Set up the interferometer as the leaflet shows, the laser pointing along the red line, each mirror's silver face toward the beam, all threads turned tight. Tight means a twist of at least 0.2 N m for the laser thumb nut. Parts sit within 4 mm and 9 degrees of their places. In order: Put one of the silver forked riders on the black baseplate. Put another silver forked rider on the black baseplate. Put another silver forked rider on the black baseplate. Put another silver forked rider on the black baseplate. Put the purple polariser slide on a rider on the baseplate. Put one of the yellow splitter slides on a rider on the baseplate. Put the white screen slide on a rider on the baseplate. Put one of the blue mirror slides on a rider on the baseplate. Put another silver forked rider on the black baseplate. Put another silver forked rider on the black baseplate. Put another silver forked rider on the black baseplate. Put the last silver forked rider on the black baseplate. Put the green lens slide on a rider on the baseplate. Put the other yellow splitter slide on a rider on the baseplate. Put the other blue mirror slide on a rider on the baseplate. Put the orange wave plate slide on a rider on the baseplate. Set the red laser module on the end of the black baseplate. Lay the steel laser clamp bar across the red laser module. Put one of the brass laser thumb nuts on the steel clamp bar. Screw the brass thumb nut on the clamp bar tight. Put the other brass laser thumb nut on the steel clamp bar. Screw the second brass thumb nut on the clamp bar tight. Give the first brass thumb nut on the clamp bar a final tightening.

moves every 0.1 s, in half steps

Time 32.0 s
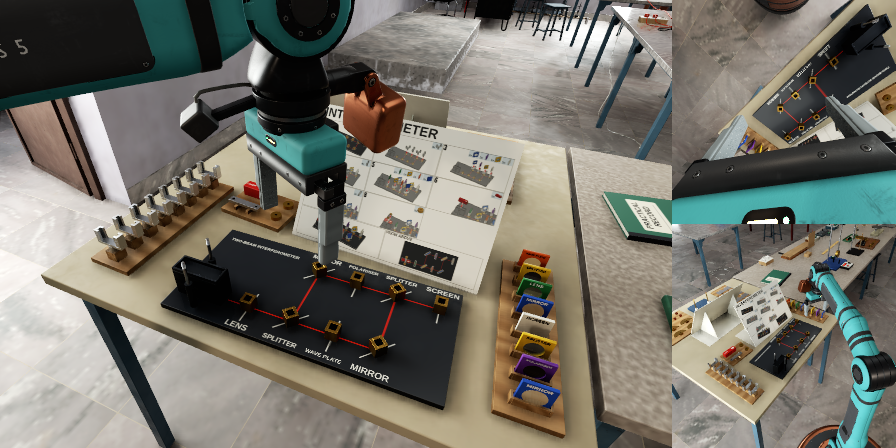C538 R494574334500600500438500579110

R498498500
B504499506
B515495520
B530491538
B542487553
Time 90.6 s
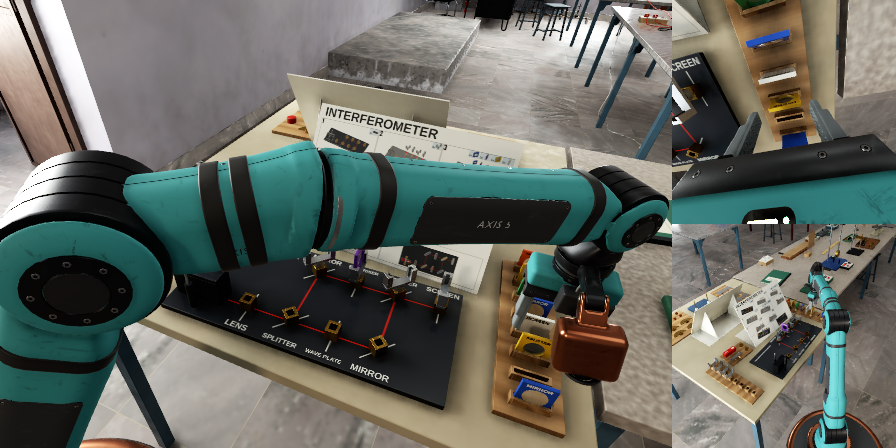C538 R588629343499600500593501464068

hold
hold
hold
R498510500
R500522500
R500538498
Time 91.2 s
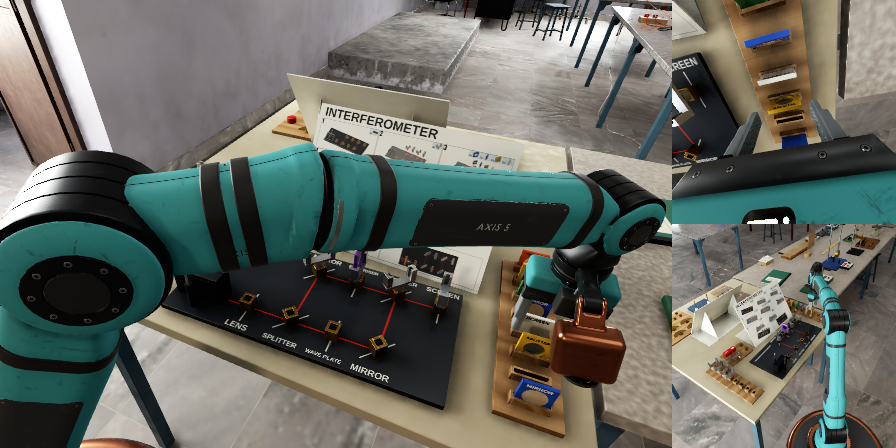C538 R588630344500600500593500465068

R498542500
R496536499
R496524499
hold
hold
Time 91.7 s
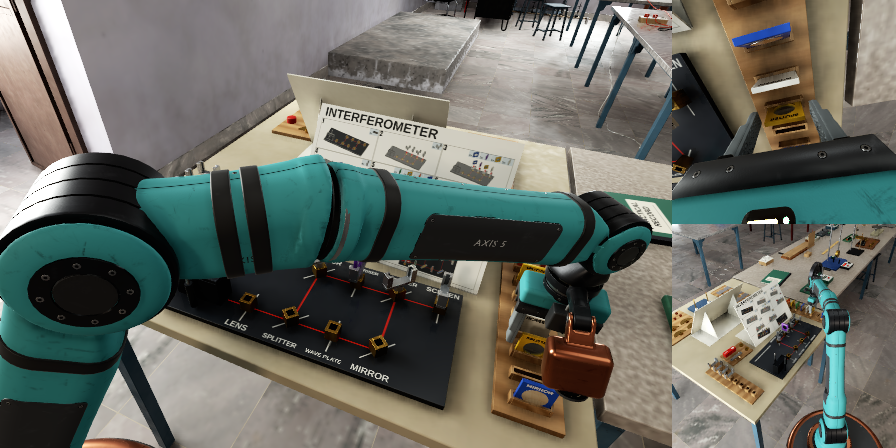C538 R588638343499600500594501465068

hold
hold
R498496500500500498460
R498496500500500498460
R498496500500500500460
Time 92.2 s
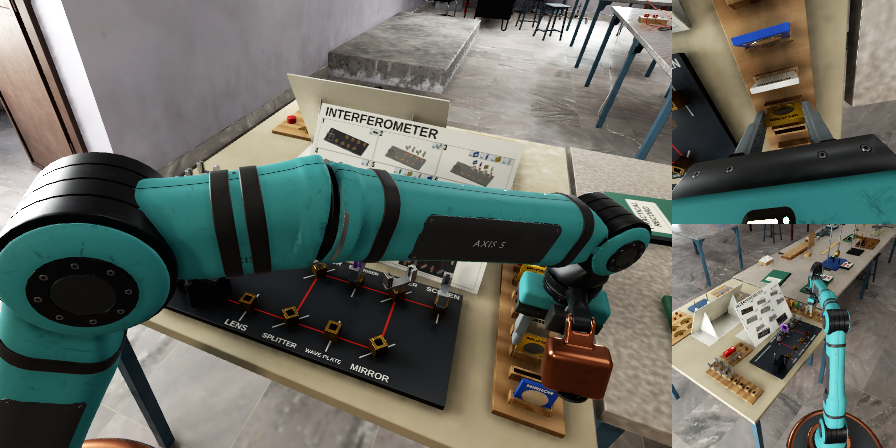C538 R588638343500600500594500465049

R498498500500500500490
R498492500500500500490
R498482500500500500490
R498468500
R498452500
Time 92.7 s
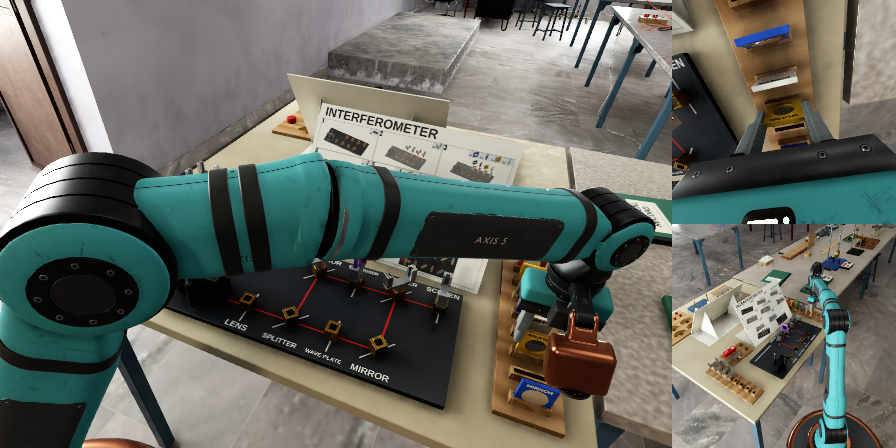C538 R588635343500600500594500465049

R486442507500496500500
R465432521500488500500
R439430538500476500500
R416436552500466500500
R402446557500458500500
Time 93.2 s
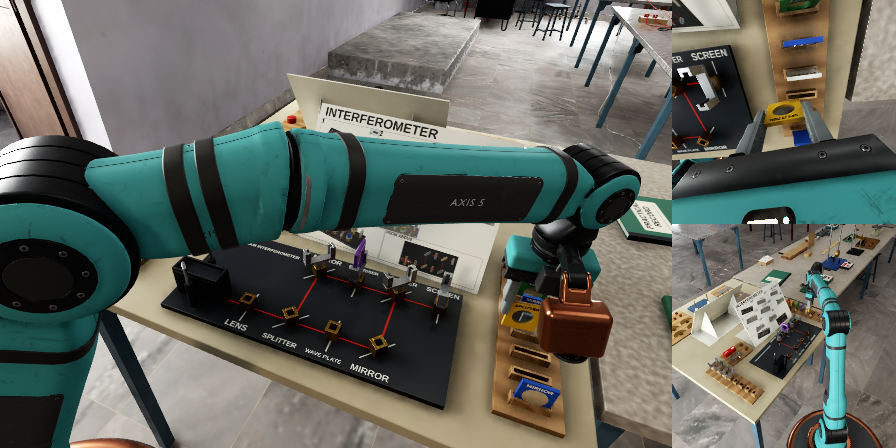C538 R578623349500600500597500477049

R400456561500454500500
R400462559500454500500
R404466558500454500500
R404470560502454500500
R402472559502452500500
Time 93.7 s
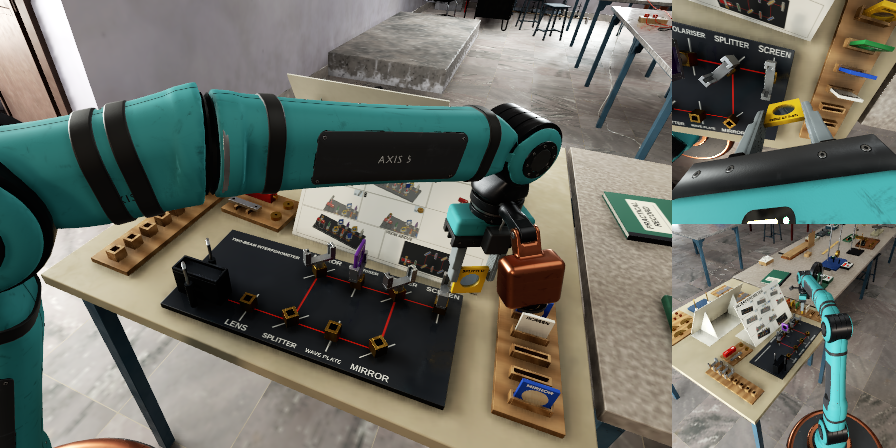C538 R559616361500600500599500510049

R397474562502454500500
R392478566500454500500
R397488562500460500500
R411506553500468500500
R437520538500480500500
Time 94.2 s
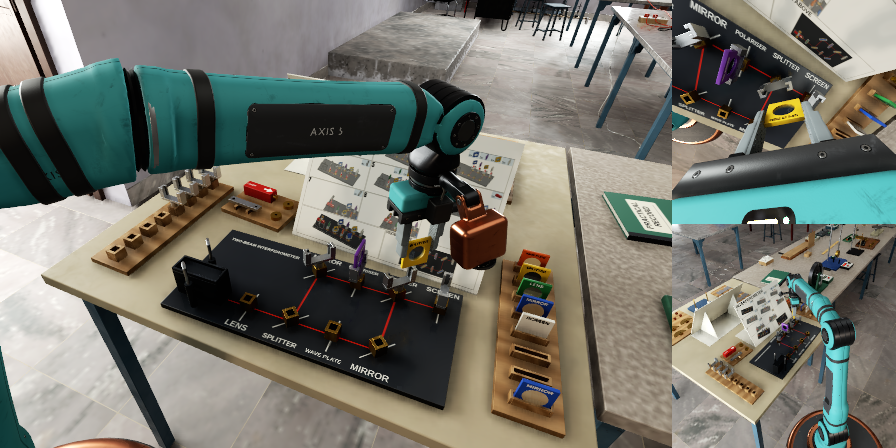C538 R539614373500600500592500538049

R463528521
R484524509
hold
hold
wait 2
R498502500
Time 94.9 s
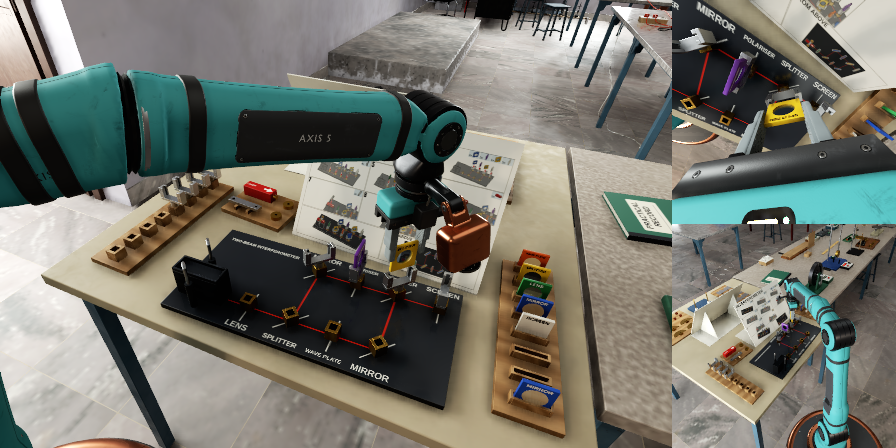C538 R536618375500600500591500541049

R496508499502498500500
R496514499
R496516499
R498522500500500500500
R498528500
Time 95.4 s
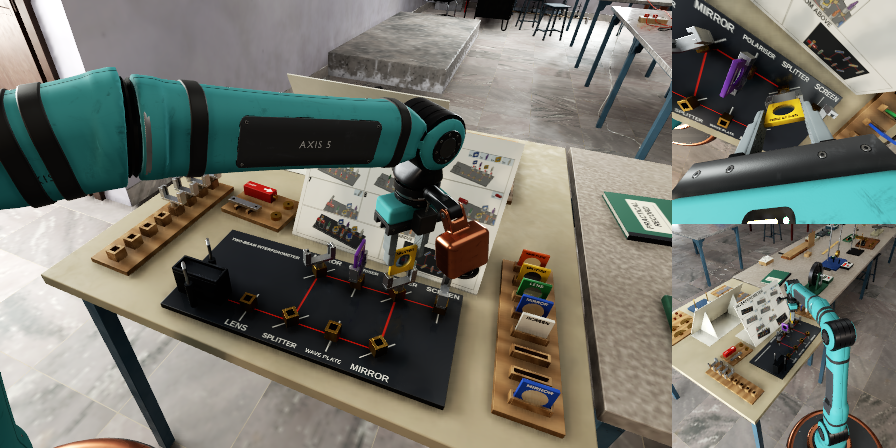C538 R536621375500600501591500541049

R498534500
R498532500
R498522500
hold
hold
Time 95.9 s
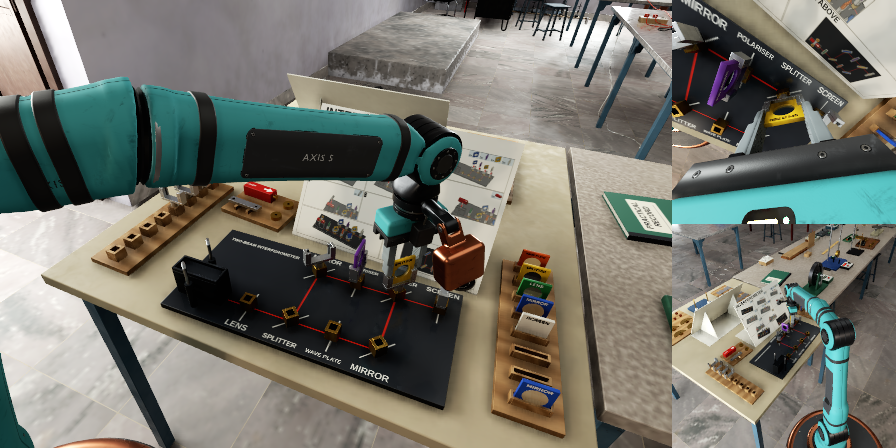C538 R536627375500600501591500541049

hold
R496500499500500500519
hold
hold
hold
R498490500
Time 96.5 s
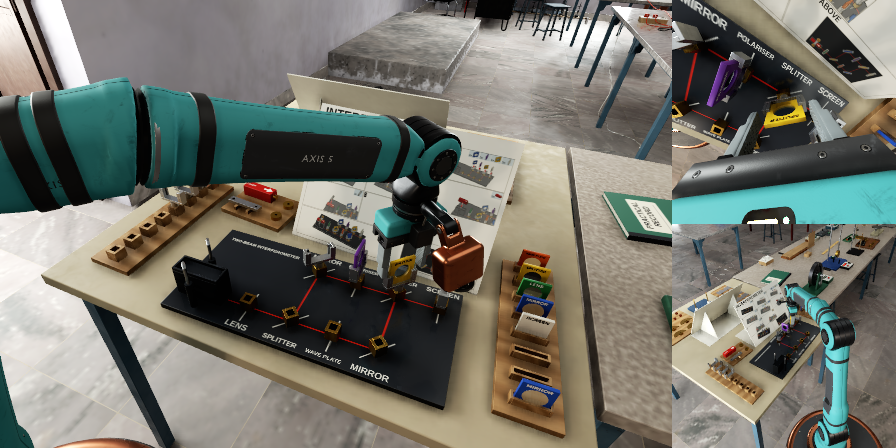C538 R536627375500600501591500541068

R498480500
R498462500
R498446500
R511436494500504500500
R538440483500514500500
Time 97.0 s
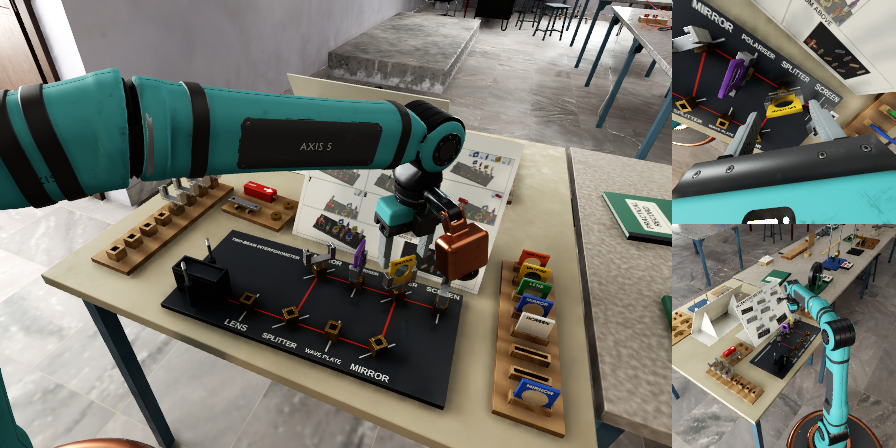C538 R536620375500600501591500541068

R569456471500524500500
R596474461500534500500
R607490457500540500500
R607502455500546500500
R603508458498546500500
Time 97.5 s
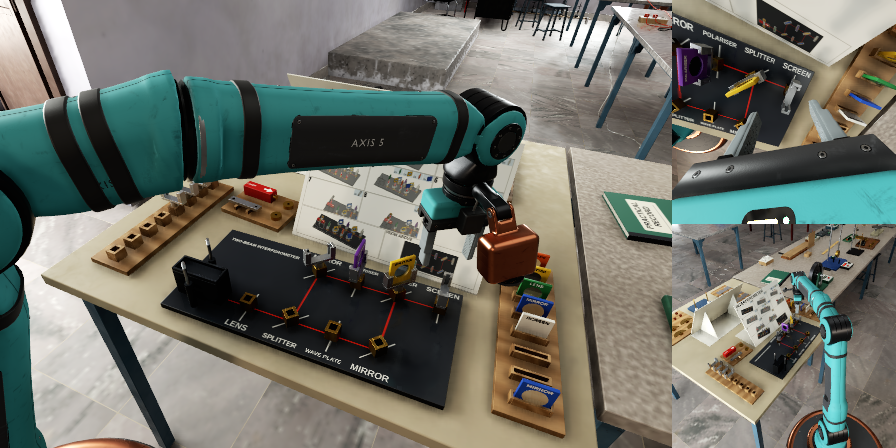C538 R555615368499600501598501519068

R598510459498546498500
R598512459498546498500
R598514459500546500500
R601518458500546500500
R605526458500546500500
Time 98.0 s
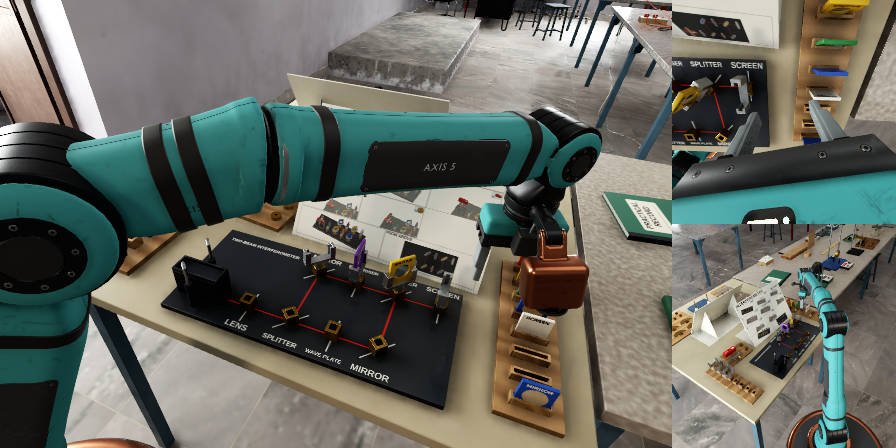C538 R575618360500600500599501486068

R598536459500540500500
R582544468500532498500
R556544477500522498500
R527538487
R509526494
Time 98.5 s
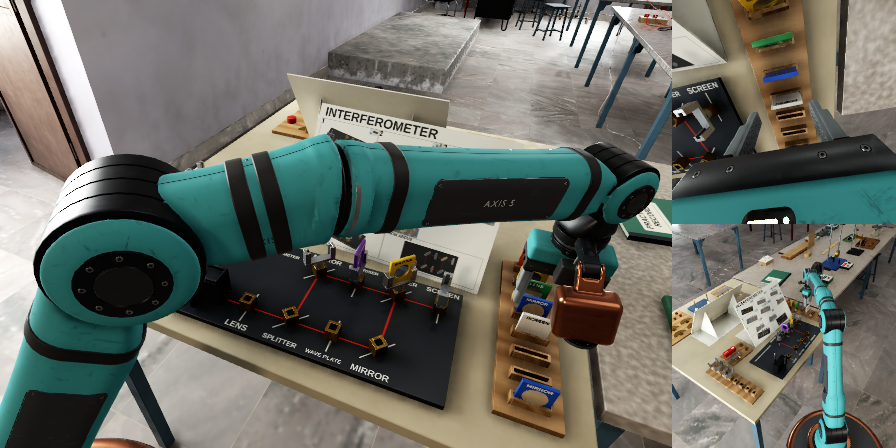C538 R591627354500600501594500465068

R500514498
hold
hold
hold
hold
R496510499
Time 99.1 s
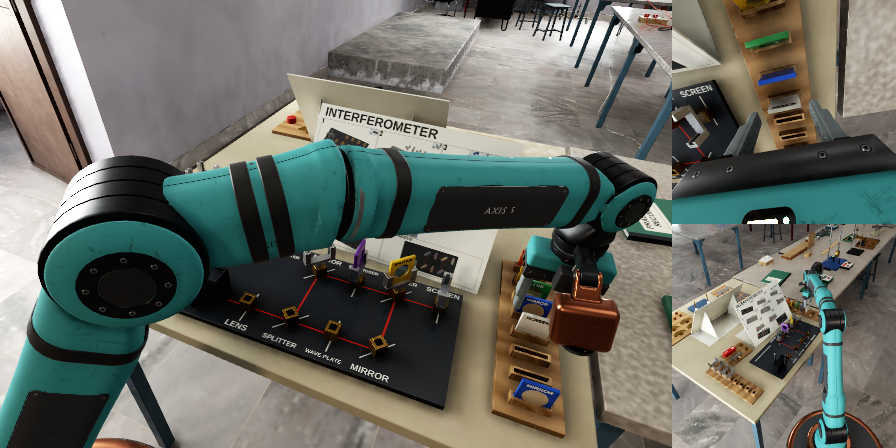C538 R592629354500600500593500465068

R496522497
R498536498
R498542498
R498536500
R496526499
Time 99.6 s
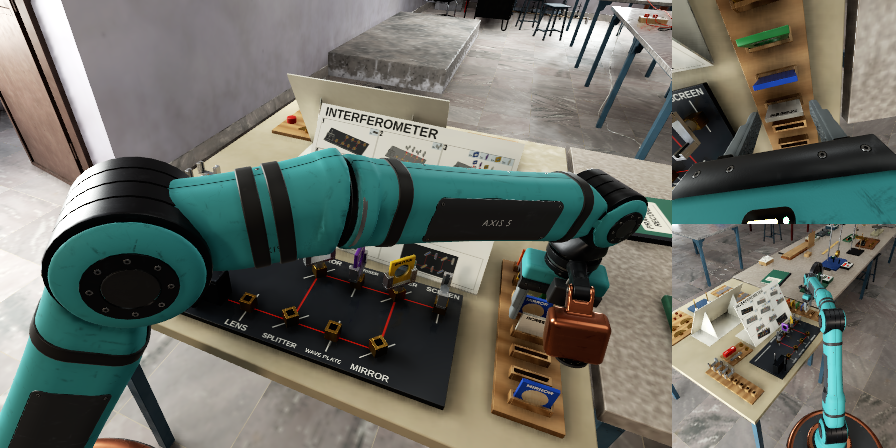C538 R592636354500600500594500465068

R498512500
hold
hold
hold
R496496499500500500460
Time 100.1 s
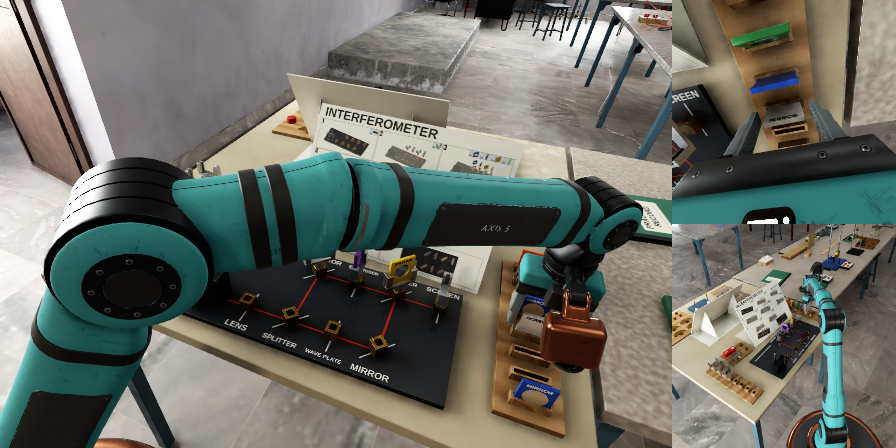C538 R592638354500600501594500465068

R496496499500500500460
R496496499500500500460
R498496500500500500490
R498496500500500500490
R498488500500500500490
R498476500
R498460500
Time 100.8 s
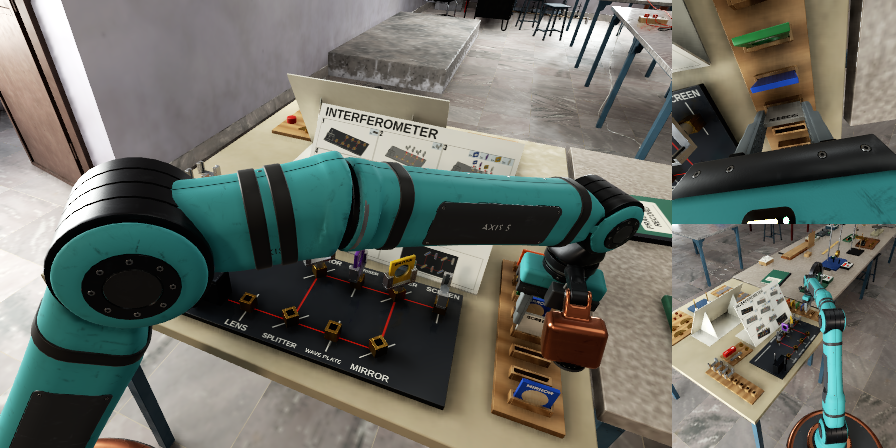C538 R592637354500600500594500465049

R496446501500496500500
R480434508500478500500
R462426515500456500500
R447432522500434500500
R438442524500422498500
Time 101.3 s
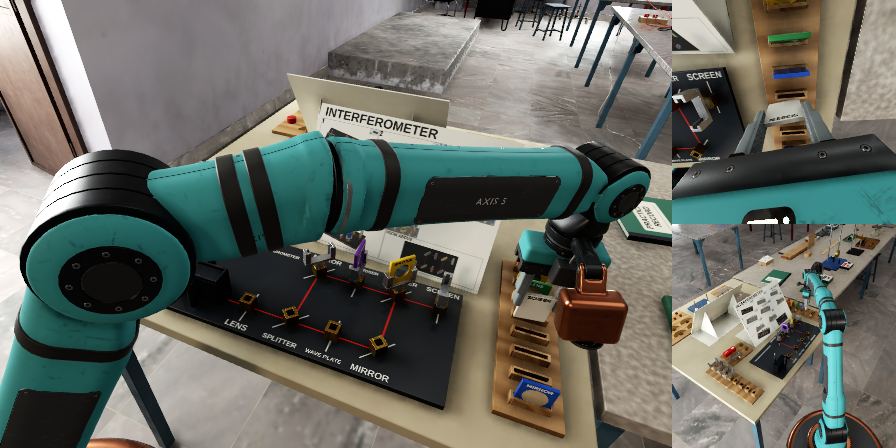C538 R587625355500600500599500483049

R436456525500418500500
R434462525500418500500
R436466524500418500500
R436470524500416498500
R436472525500416498500
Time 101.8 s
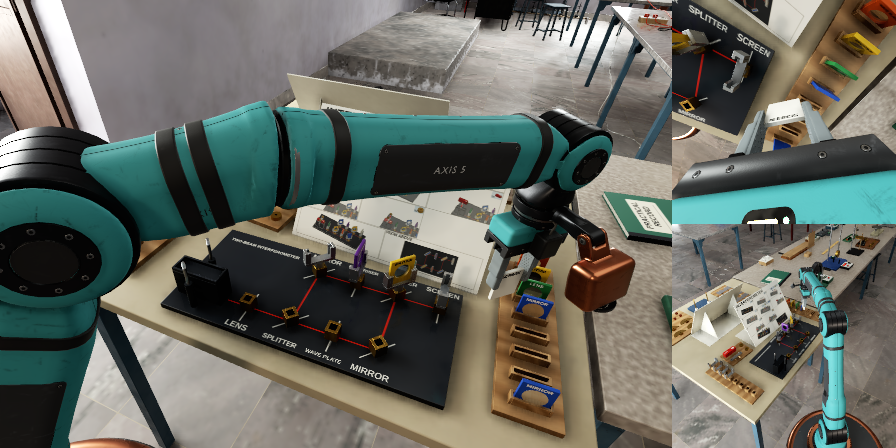C538 R575617360500600500591500541049

R434472525500416498500
R429476528500416500500
R426480530500418500500
R427496528500424500500
R434510525500436500500
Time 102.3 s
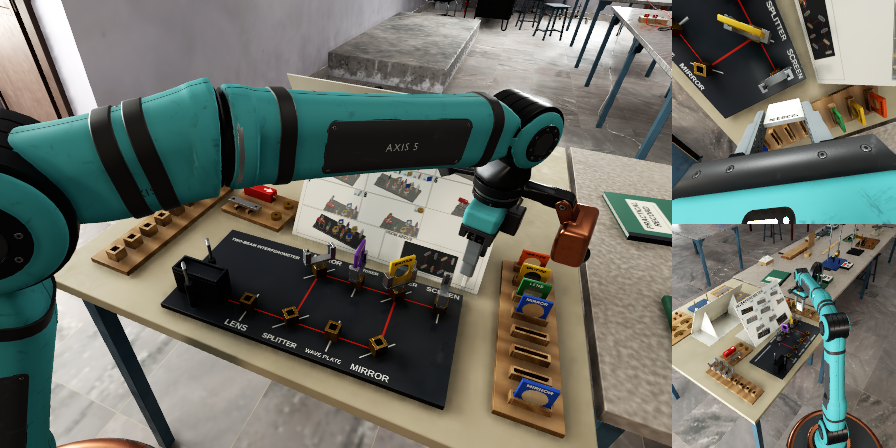C538 R561614366500600500553500585049

R454522517500458500500
R474526509
R491518502
R496510499500498500500
R498500500
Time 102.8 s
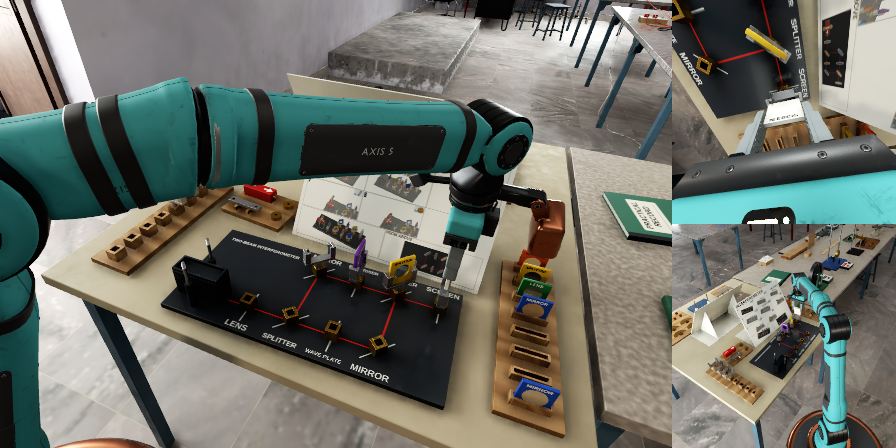C538 R555618368500600500536500593049

hold
hold
R498502500
R496508499
R496512499
R496516499
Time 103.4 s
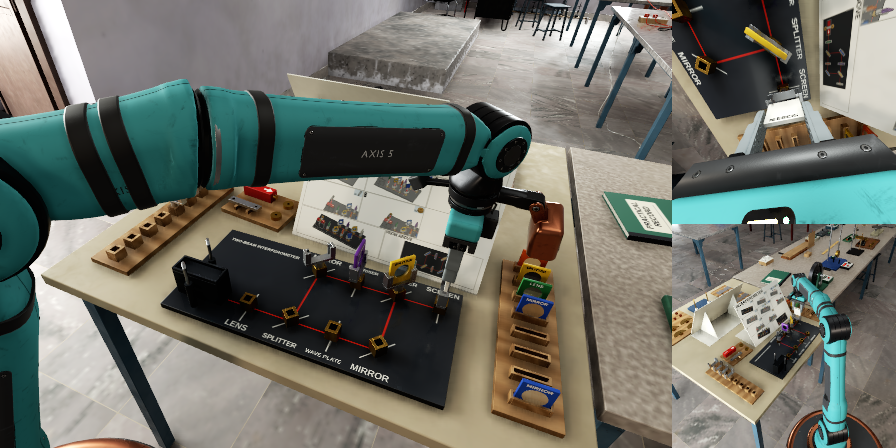C538 R555619368500600500536500593049

R498522500
R498528500
R498532500
R498532500
R498522500
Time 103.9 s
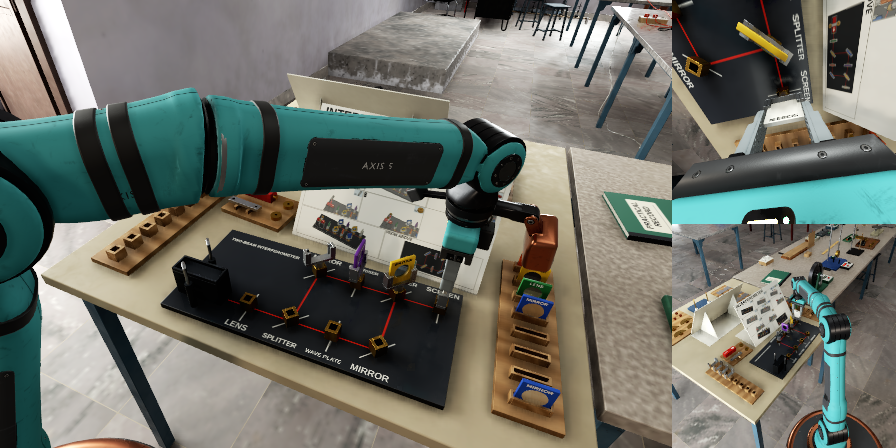C538 R555625368500600500536500593049

hold
hold
hold
R496500499500500500519
hold
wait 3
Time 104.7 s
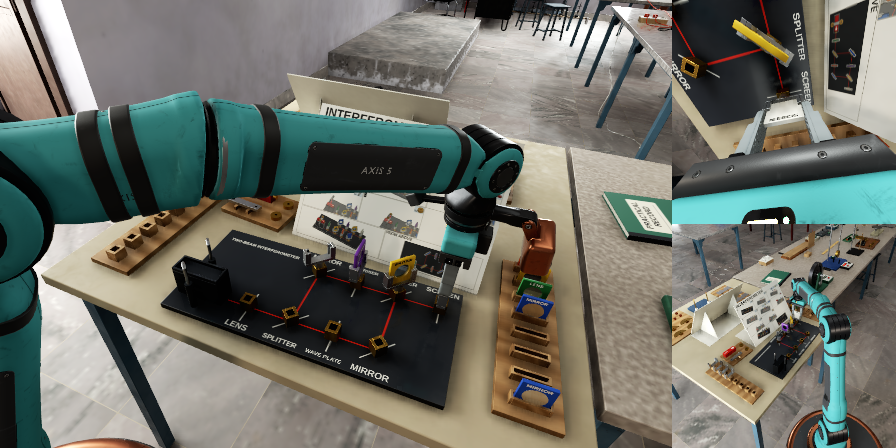C538 R555627368500600500536500593057

hold
hold
R498496500
R498490500
R498480500
R498462500
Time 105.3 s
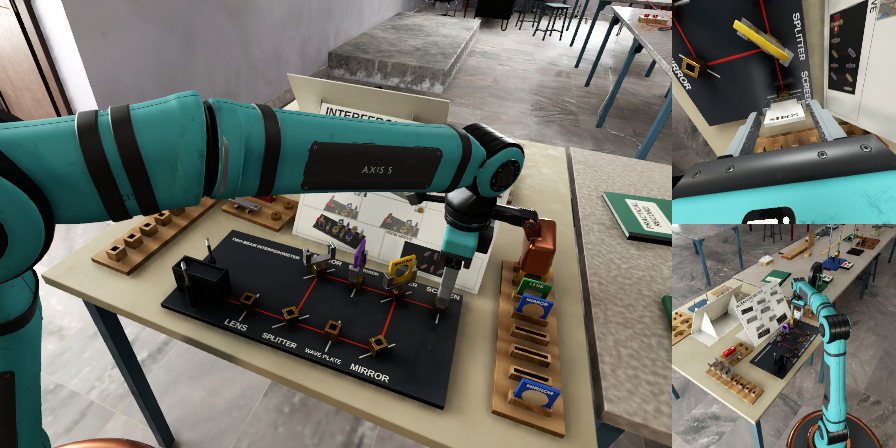C538 R555626368500600500536500593068

R498444500
R505436487500488500500
R518440461500468500500
R532454433500446500500
R542474417500428500500
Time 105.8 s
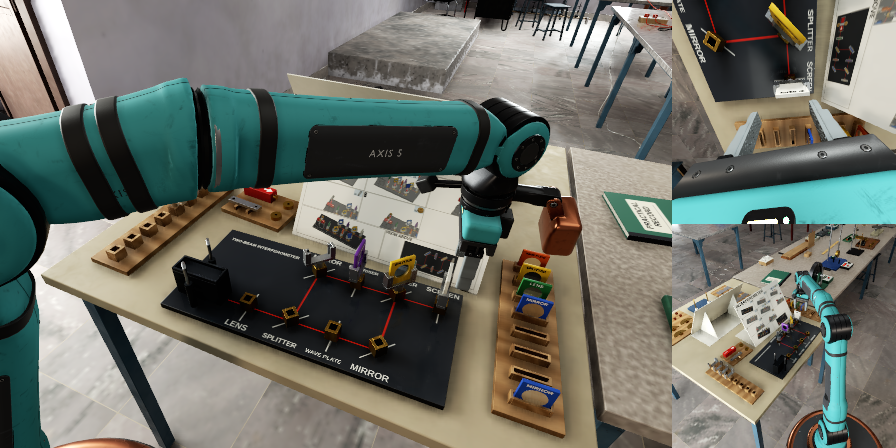C538 R559615361500600500518500598068

R545492413500418500500
R542502415500414500500
R541506419500414498500
R539508420498414498500
R539510420498412498500
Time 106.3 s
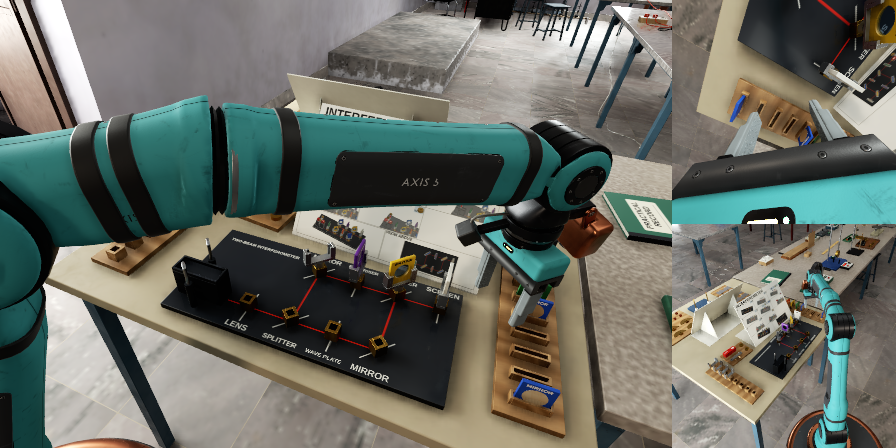C538 R568616345500600500458500591068

R539514420498412500500
R541518419500412500500
R542524415500414500500
R541532419500420498500
R535542428500432498500
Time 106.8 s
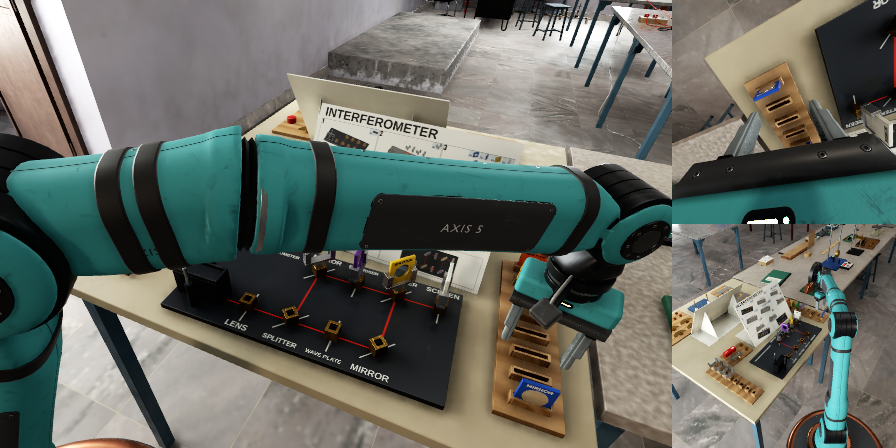C538 R577621328500600501414500551068

R525546448500450500500
R512544470498472500500
R503530486
hold
hold
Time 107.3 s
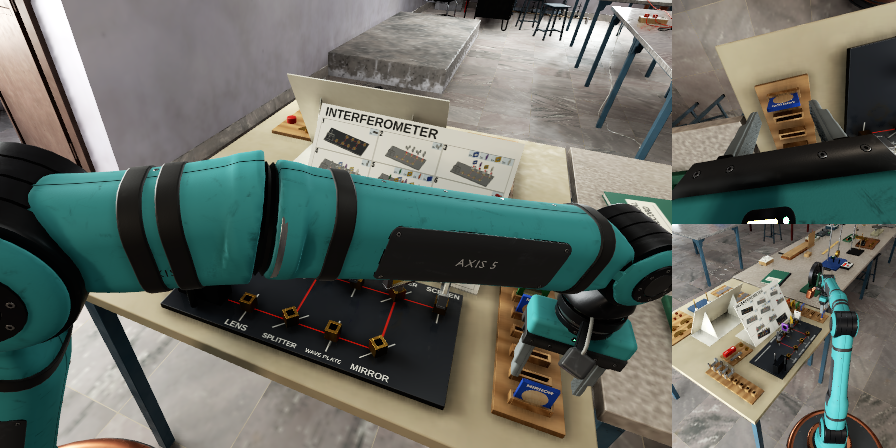C538 R580629323500600500406500535068

R498498500
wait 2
R498510500
R496524497
R496538497
R496542497
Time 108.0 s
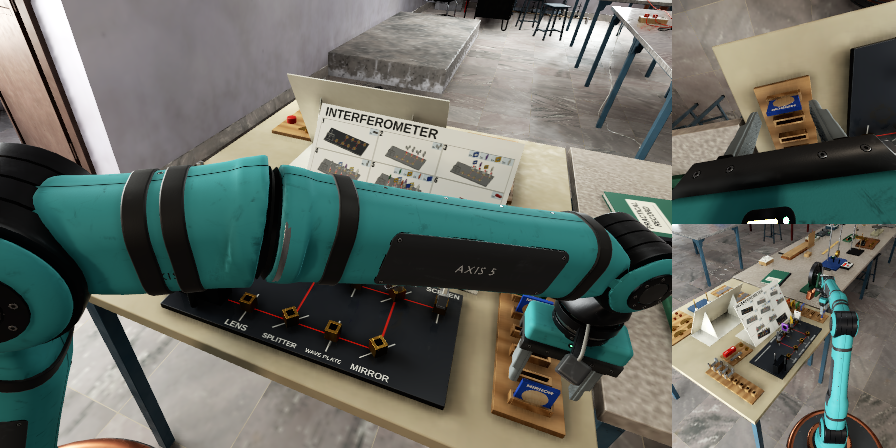C538 R580632323500600500407500536068

R498534500
R498524500
R498514500
hold
hold
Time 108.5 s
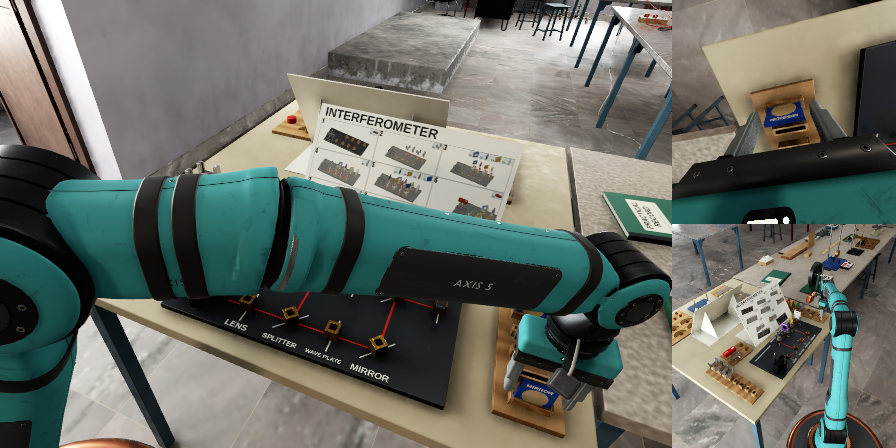C538 R580638323500600500407500536068

hold
hold
R498496500500500500460
R498496500500500500460
R498496500500500500460
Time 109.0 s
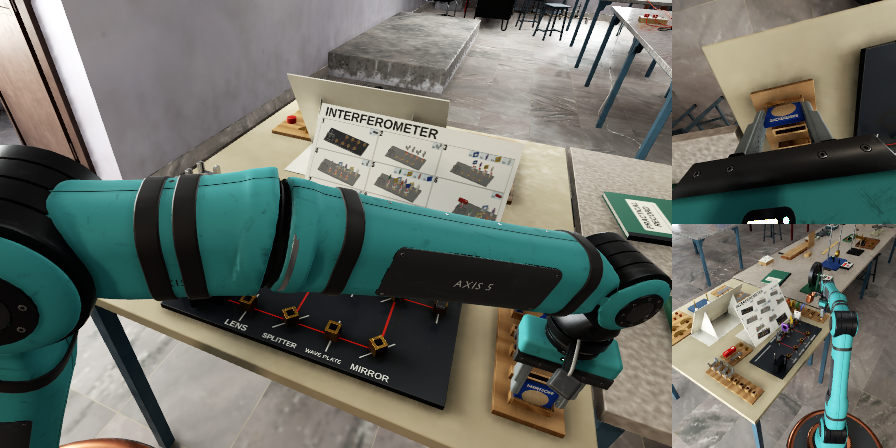C538 R580638323500600500407500536049

R498496500500500500490
R496490499500500500490
R496482499500500500490
R498468500
R498454500
R484442507
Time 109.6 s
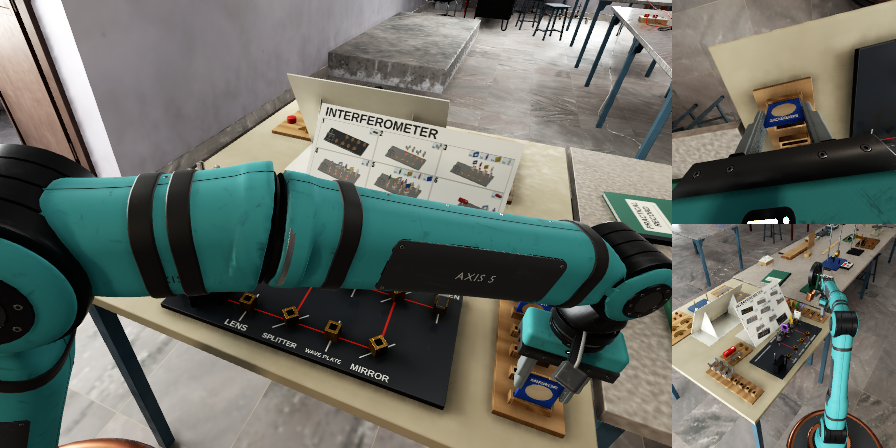C538 R580633323500600500407500536049

R460436516500494500500
R430436531500488498500
R406446542500482500500
R387456550500480500500
R380466557502476500500
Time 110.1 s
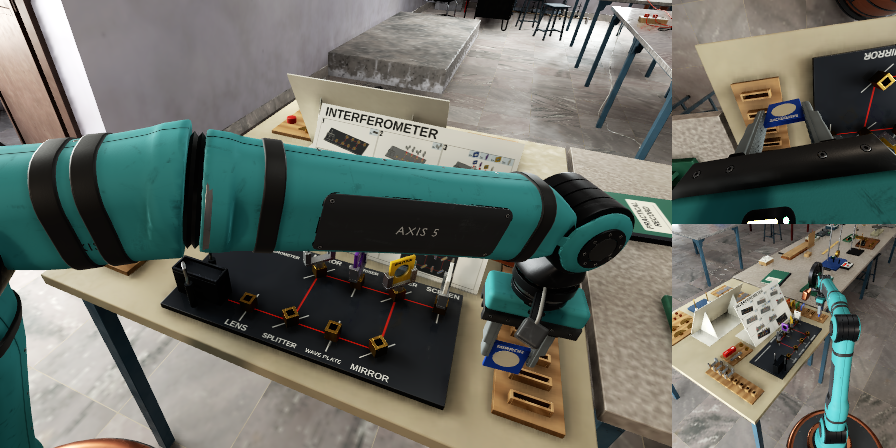C538 R564623330500600499404500526049

R376472556502474500500
R374476558502472500500
R374478558500470502500
R374478558500470502500
R375478560500468502500
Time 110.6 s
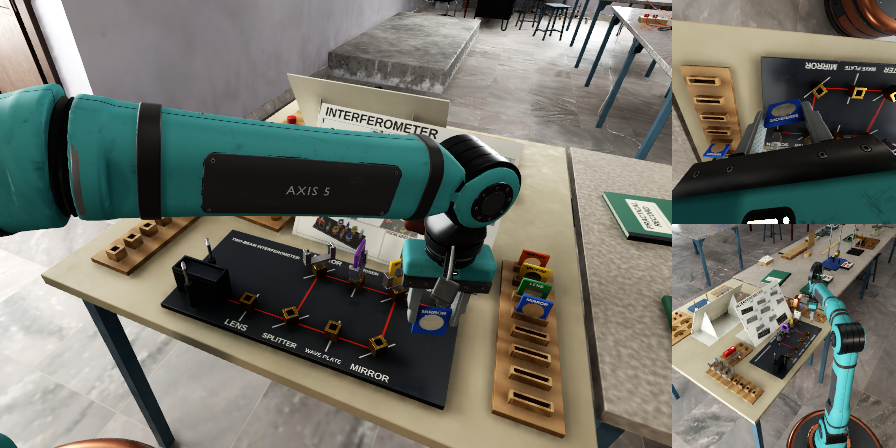C538 R539618341500600500400500506049

R379478563502468500500
R381478569502468500500
R386478577502468500500
R392480586500468502500
R401478594500468502500
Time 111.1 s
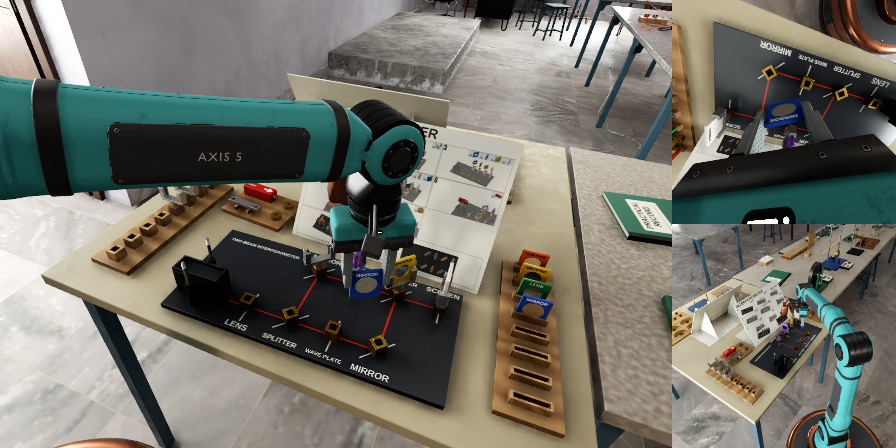C538 R516614356501600500401500483049

R411480602500470502500
R426480613502472500500
R438484620502474500500
R449490626502476500500
R458504616502480502500
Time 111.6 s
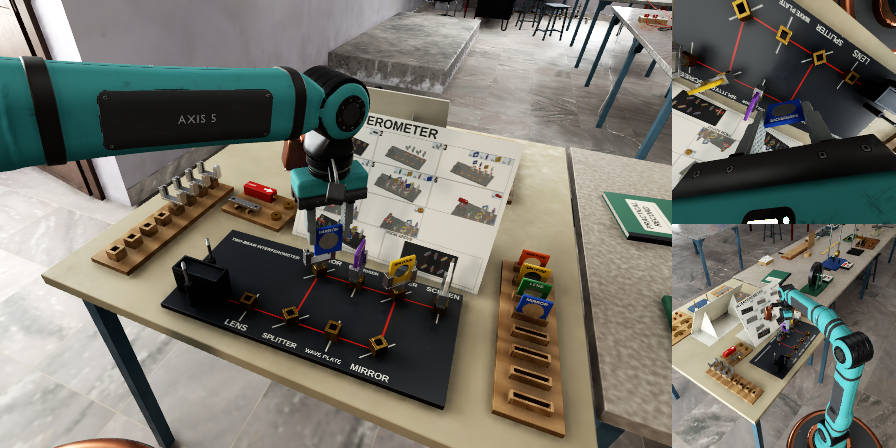C538 R502611379500600499406500465049

R468522595502484500500
R479534563502490500500
R489536534
R495528513
hold
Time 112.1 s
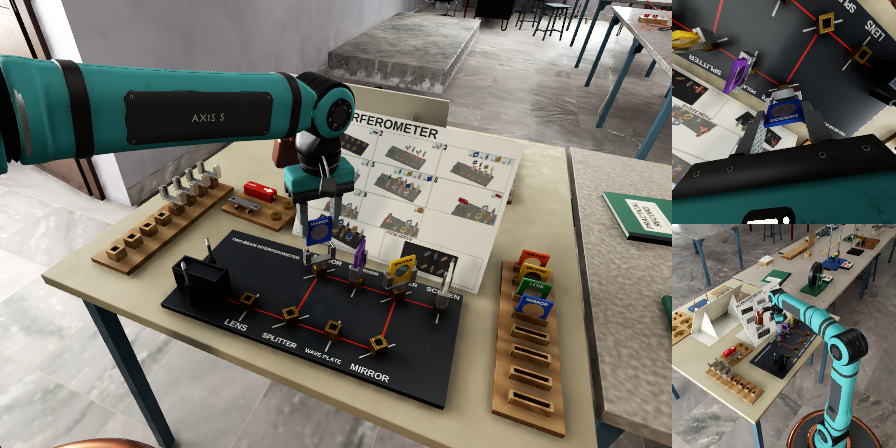C538 R499618390500600500409500459049

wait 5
R500500498
hold
hold
hold
hold
R498502498
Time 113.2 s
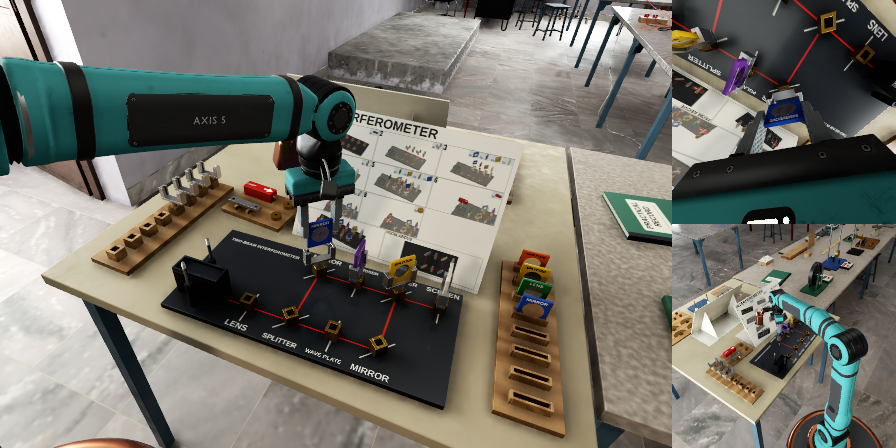C538 R499618390500600500409500459049

R499508496
R499514496
R498516498
R498522500
R498528500
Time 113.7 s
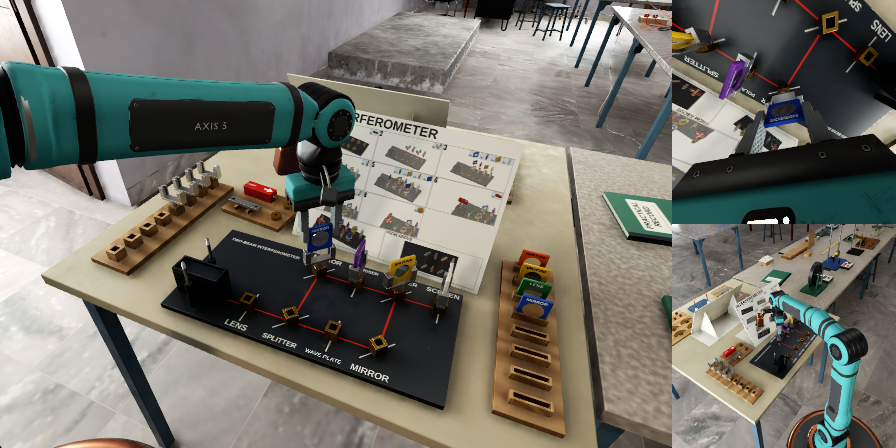C538 R499621389500600500409500459049

R498534500
R498534498
R498524498
hold
hold
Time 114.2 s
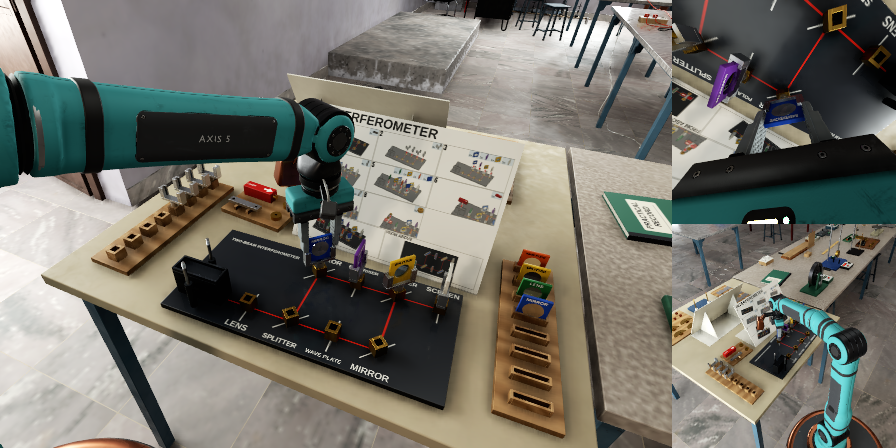C538 R499627389500600500409500459049

hold
R498502500500500500531
hold
hold
hold
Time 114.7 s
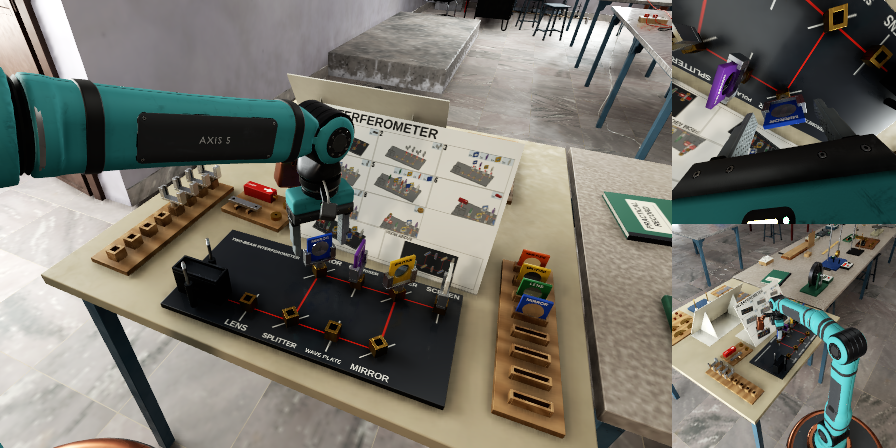C538 R499628389500600500409500459080

R498490498
R500480500
R500462500
R498444500
R484434507500502500500
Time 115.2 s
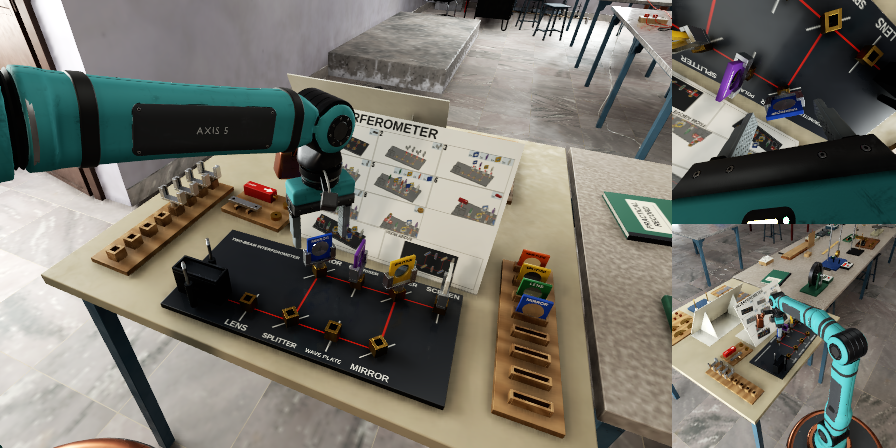C538 R499622389500600500409500459080

R461436521500506500500
R433448537500514500500
R406466552500520500500
R391480561500526500500
R382492566500528500500
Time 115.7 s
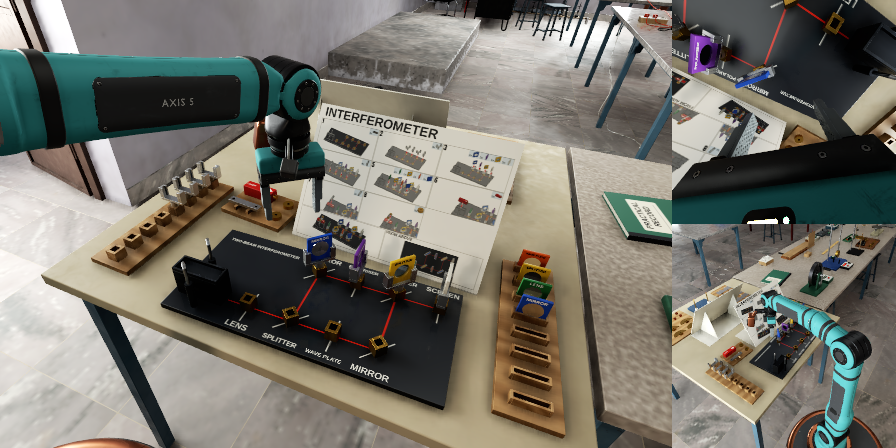C538 R484613398501600500404501470080

R382498567500532502500
R380502567502534502500
R380504567502536502500
R380506567502536500500
R380506567502538500500
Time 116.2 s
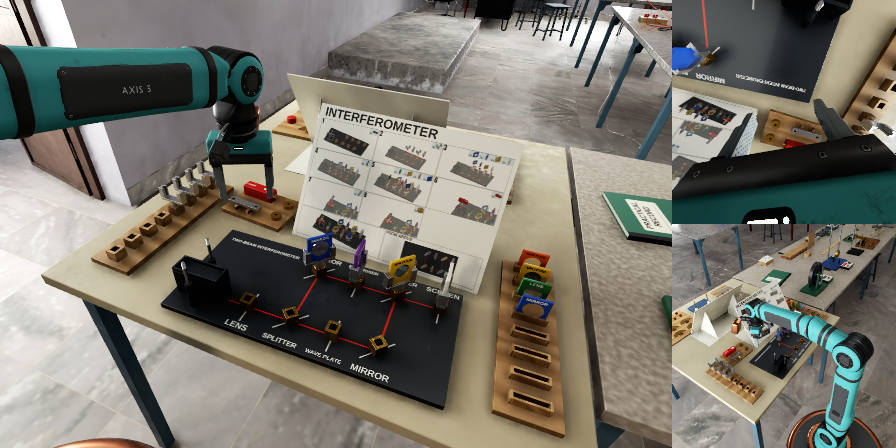C538 R460614412501600500400501494080

R382506567502538502500
R382506566502538502500
R382506567502538502500
R380508567502536500500
R382510567502534500500
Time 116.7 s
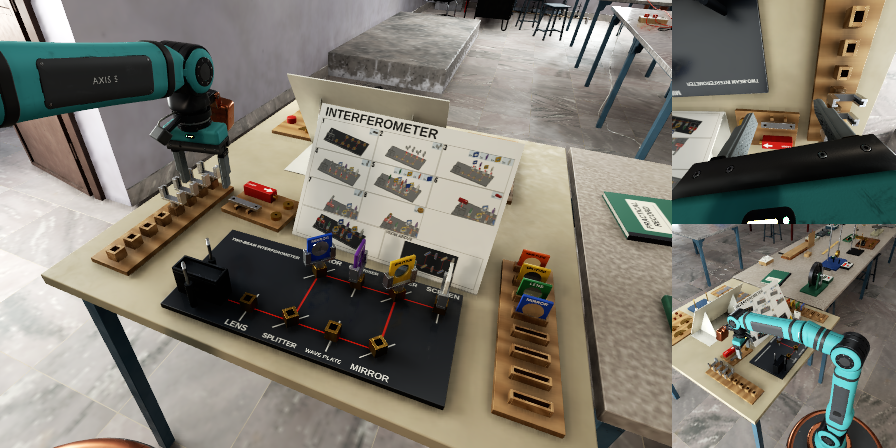C538 R435616425501600500402501521080

R382514566500532502500
R385518564500528502500
R396526558500524502500
R415536548502518502500
R443540531502512502500
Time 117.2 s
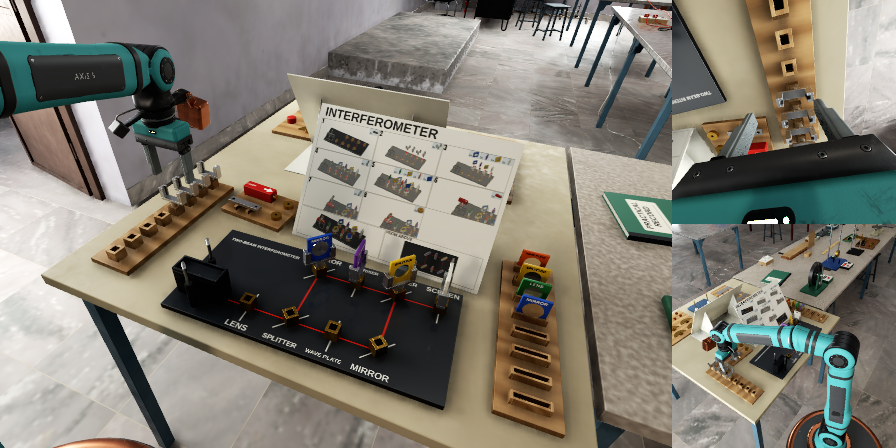C538 R414621437500600500407501538080

R468538516
R489528506
hold
R500504498
hold
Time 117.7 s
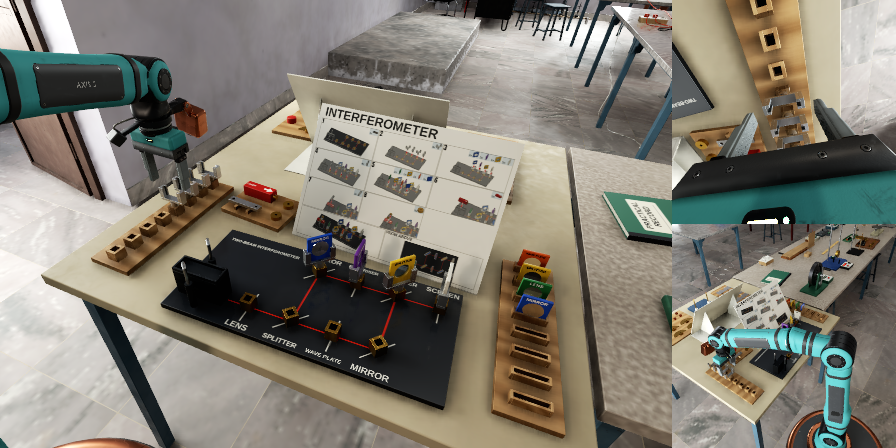C538 R412626439500600500408500539080

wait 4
R501496496
hold
hold
R501514496
R501532496
R501550496
R499554496
